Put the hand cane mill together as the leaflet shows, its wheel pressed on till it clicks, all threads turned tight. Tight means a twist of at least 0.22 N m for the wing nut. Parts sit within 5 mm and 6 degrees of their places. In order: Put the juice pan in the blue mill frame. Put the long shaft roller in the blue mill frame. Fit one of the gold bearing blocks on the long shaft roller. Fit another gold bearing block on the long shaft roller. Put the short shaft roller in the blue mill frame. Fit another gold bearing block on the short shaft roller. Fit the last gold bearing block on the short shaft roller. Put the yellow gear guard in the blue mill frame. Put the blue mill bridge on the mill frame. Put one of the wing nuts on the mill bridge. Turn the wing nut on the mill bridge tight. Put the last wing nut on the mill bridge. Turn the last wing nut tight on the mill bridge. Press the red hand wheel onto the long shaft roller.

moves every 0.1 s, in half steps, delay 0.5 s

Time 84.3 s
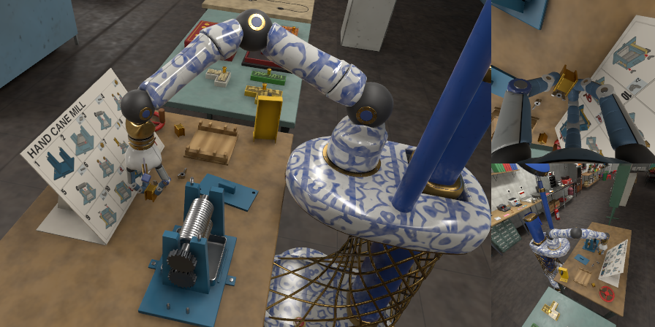C540 R448678429497600500402497520014t500469646i506504645m494504645e510586474

R538434428509440529500
R538452422516438512500
R538466419526438496500
R537478418533442480500
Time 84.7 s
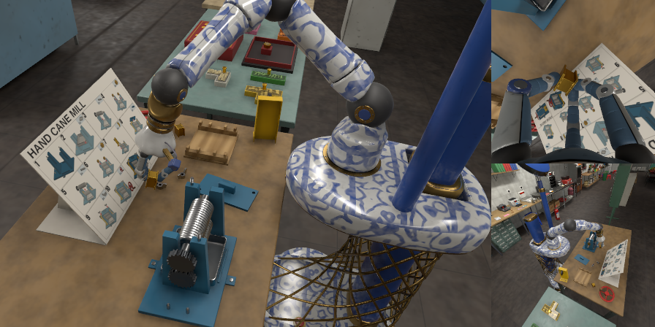C540 R453658420470595496406469484014t500469646i506504645m494504645e522568476

R537484415536448469500e435548432
R537490415538454462500
R537492415540458457500
R537494418538462459500
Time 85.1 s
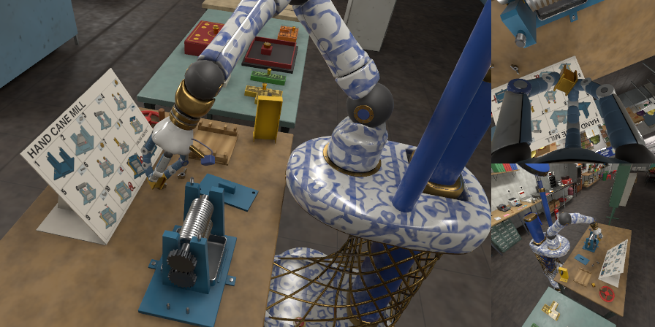C540 R462645404458590487429459442014t500469646i506504645m494504645e532557474

R538494422535466464500
R536494429526470472500
R531496436520476480500
R522508455511484488500
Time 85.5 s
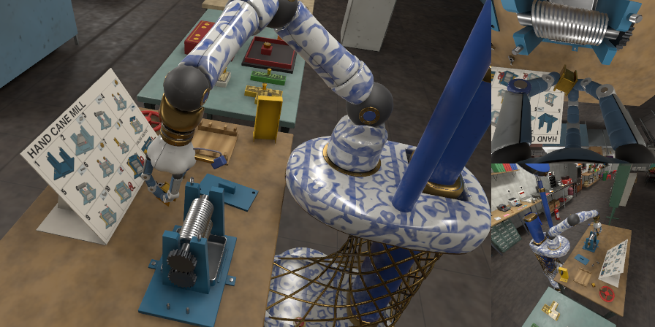C540 R470642386483598502452494412014t500469646i506504645m494504645e520566460

R515518471505490496500
R506520489502496499500
R503516497
R502510499
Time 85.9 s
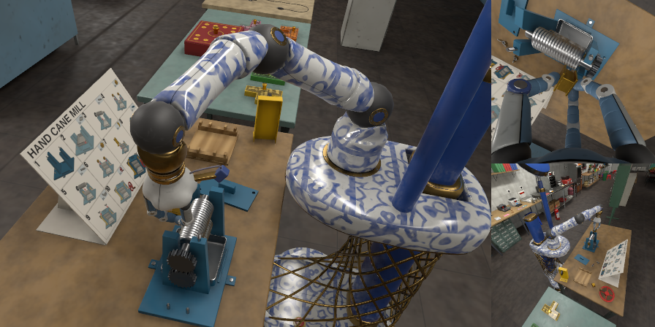C540 R478640370504597523477524406014t500469646i506504645m494504645e514579430

R500502500
hold
hold
hold
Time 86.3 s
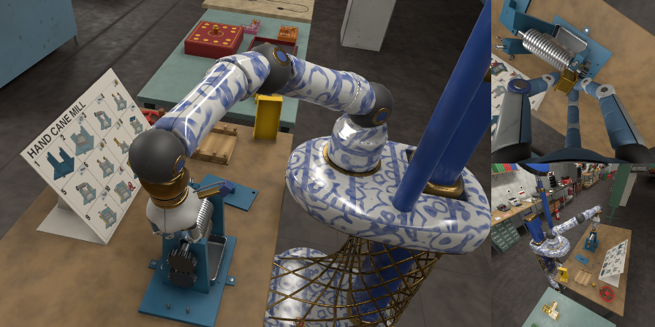C540 R481644365506596528484528405014t500469646i506504645m494504645e516584420

R496502498497500500500
R493508498
R496512498499502498500e494514500
R499510498e496512501
R501506502e497504503
R501502504e498500507
